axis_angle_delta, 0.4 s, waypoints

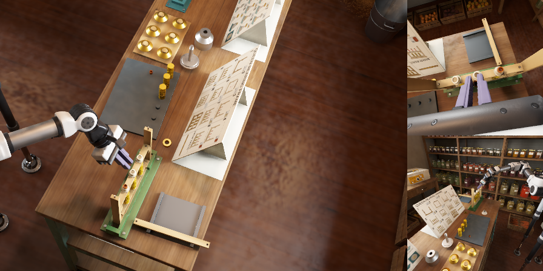R 771 -70 1017, 57 -1 -82, -1 -100 1, 10. Base. Camera 1050 -661 2404, -6 49 -87, 94 32 12

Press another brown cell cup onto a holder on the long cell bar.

position: 2.0 -0.2 -0.7; rotation: -0.37 -0.89 -0.27 0.2; gripper: 0.0
